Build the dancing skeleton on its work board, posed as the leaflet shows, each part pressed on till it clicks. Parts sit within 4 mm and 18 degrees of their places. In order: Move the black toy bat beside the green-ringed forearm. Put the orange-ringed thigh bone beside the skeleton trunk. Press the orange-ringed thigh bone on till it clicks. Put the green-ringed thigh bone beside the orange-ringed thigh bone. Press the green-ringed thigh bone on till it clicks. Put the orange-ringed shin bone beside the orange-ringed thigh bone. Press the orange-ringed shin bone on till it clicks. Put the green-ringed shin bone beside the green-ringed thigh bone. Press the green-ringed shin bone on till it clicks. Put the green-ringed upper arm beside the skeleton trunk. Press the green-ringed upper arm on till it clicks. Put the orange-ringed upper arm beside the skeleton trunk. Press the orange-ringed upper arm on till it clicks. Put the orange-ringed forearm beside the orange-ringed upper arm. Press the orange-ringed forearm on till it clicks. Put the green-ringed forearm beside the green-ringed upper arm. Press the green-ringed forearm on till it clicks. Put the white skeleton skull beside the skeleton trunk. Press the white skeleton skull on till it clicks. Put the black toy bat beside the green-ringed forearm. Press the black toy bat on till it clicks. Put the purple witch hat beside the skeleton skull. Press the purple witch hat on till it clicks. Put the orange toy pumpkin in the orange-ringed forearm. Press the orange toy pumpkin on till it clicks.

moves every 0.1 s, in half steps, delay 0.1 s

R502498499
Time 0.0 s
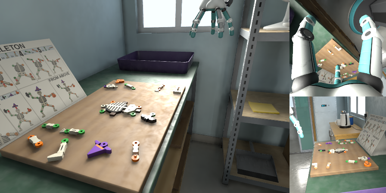C523 R569515456500600500454500411158t500410647i585472647m553573647r447573647l415472647e597373399

B504501503
B514504512
B526507522
B534510530
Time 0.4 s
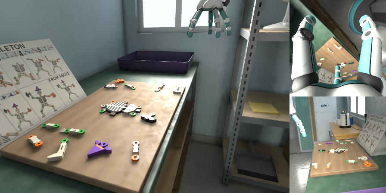C523 R561515455500600500457500410158t500410647i585472647m553573647r447573647l415472647e589373399

B537511533
B535510530
R503498497 B528507523
B516504514
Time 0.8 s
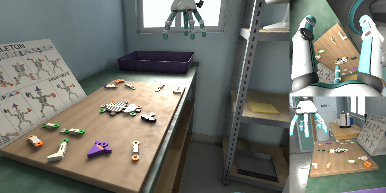C523 R534516451501600500465500406158t500410647i585472647m553573647r447573647l415472647e569373398

hold
hold
hold
hold
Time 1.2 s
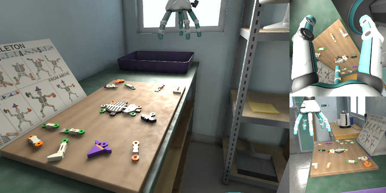C523 R534515450500600500466500406158t500410647i585472647m553573647r447573647l415472647e568372397

hold
hold
hold
hold
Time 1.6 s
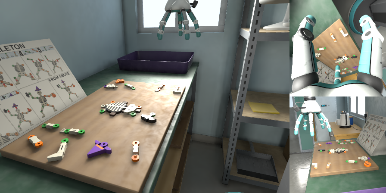C523 R533515451500600500466500406158t500410647i585472647m553573647r447573647l415472647e568373398

hold
Ri505499498l495499498
Ri513496493l487496493
Ri519494489l481494489
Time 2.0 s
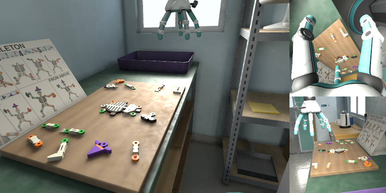C523 R533515451500600500466500406158t500410647i590471645m553573647r447573647l410471645e568373398

Ri518494488l482494488
Ri513496491l487496491
Ri509497493l491497493
Ri506498495l494498495
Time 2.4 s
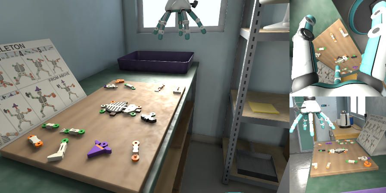C523 R533515451500600500466500406158t500410647i608465633m553573647r447573647l392465633e568373398

Ri504498496l496498496
R499498498t500502500m499499500r501499500
R486500493500494500500t500505500m497496500r503496500
R467502484500486500500t500508500m495493500r505493500
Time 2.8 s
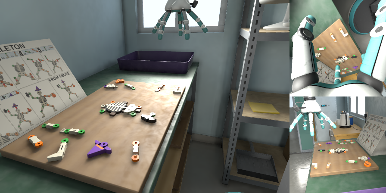C523 R533515450500600500466500406158t500411647i612463629m552572647r448572647l388463629e568373398

R435508472501474502500t500510500m494492500r506492500
R407510460501464502500t500510500m494492500r506492500
R393510455500460500500t500508500m494492500r506492500
R391512454500458500500t500506500m494491500r506491500
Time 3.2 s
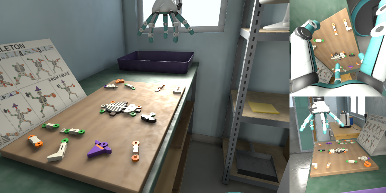C523 R516517444500600500488500401137t500424647i612463629m545562647r455562647l388463629e561375396

R393512453501458502500t500505500m494491500r506491500
R395510455501458502500t500506500m494491500r506491500
R395510455499458502500t500507500m494491500r506491500
R393510455498460501500t500507500m493491500r507491500
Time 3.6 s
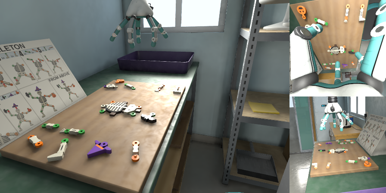C523 R489521433500600500524500403113t500432647i612463629m537550647r463550647l388463629e545383392

R394512457500460500500t500508500m493491500r507491500
R398510458501460502500t500508500m493491500r507491500
R425506468499470502500t500508500m493491500r507491500
R456504481499482502500t500508500m493490500r507490500
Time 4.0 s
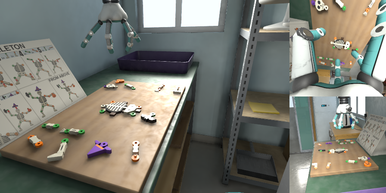C523 R469523424501600500549500413092t500440647i612463629m530541647r470541647l388463629e535389390

R484500494t500509500m493490500r507490500
R498498499t500510500m493490500r507490500
Rt500511500m493490500r507490500
Rt500511500m493490500r507490500
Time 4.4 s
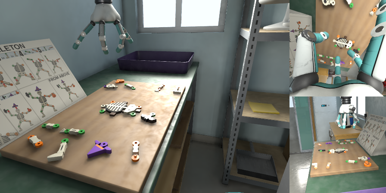C523 R465523423500600500553500415062t500453647i612463629m521529647r479529647l388463629e532392388

Rt500511499m493490499r507490499
Rt500511499m496495499r504495499
R504498501t500511500m496495500r504495500
R505496503t500511500m498497500r502497500
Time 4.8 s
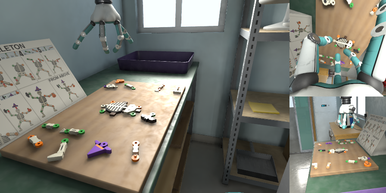C523 R465523423500600500553500415041t500465646i612463629m515520647r485520647l388463629e532392389

Rt500511500
Rt500507497i499501502m495493497r505493497l501501502
Rt500501500i501500500m499500500r501500500l499500500
Rt500501500m500501500r500501500
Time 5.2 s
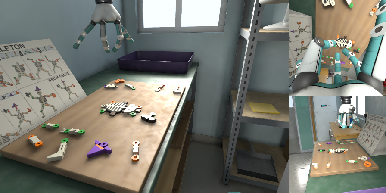C523 R465523423500600500553500415025t500477645i613463629m512516646r488516646l387463629e533392389

R502502499t500507497i498501502m497496497r503496497l502501502
R502512499t500499501i499500500m501501501r499501501l501500500e498514501
R502524499t500499500m501500500r499500500e500528500
R504536499t500505498i500500499m497496498r503496498l500500499e500540500
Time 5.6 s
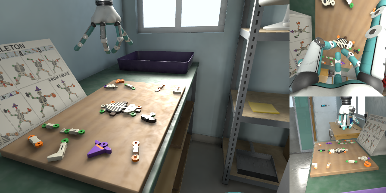C523 R465526423500600500553500415025t500478646i609464632m511516646r489516646l390464632e532395389

R502544499t500500501i504499496m502502501r498502501l496499496e498546501
R502550501i504499496l496499496e494550502
R502546501i506498494m503504502r497504502l494498494e496546501
R502540501i504499496l496499496e498542501
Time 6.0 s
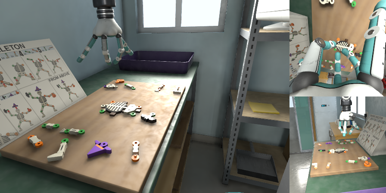C523 R465536423500600500553500415026t500479646i609465633m512517646r488517646l391465633e532403389

R502536499e500540500
R502536499e500542500
R502540499e500544500
R502542501e498544501
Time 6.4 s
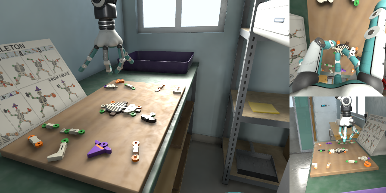C523 R465545423500600500553500415028t500478647i609465633m513518647r487518647l391465633e532412389

R502536501e500540500
R502536499e500540500
R502538499e500542500
R502534499e501540498
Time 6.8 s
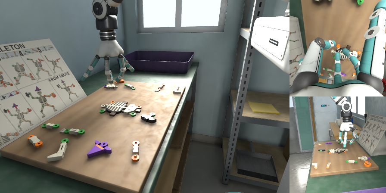C523 R465554423500600500553500415028t500478647i609465633m513518647r487518647l391465633e532421389

R502522501e503530497
hold
hold
hold
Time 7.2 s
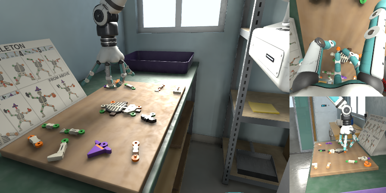C523 R465558423500600500553500415028t500478647i609465633m513518647r487518647l391465633e533427389

hold
R502500499
Rt500499500m501501500r499501500
R512494489500508500500t500495500m503504500r497504500
R522490474500520500500t500492500m505507500r495507500
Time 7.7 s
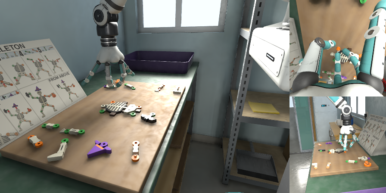C523 R465558423500600500552500415029t500477647i609465633m513518647r487518647l391465633e533427389

R543488450500542500500t500490500m506509500r494509500
R561490426500560500500t500489500m507510500r493510500
R570494413500568500500t500490500m507509500r493509500
R570502413500570500500t500493500
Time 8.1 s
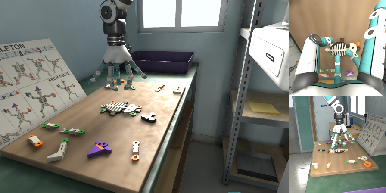C523 R475556410500600500519500402053t500465647i609465633m520528646r480528646l391465633e537419383

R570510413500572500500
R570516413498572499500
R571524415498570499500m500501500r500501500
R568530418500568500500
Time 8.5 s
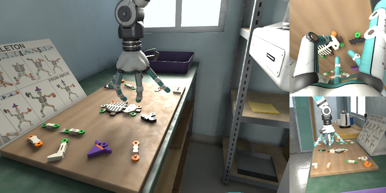C523 R491559390500600500465500406064t500460647i609465633m524532646r476532647l391465633e543411374

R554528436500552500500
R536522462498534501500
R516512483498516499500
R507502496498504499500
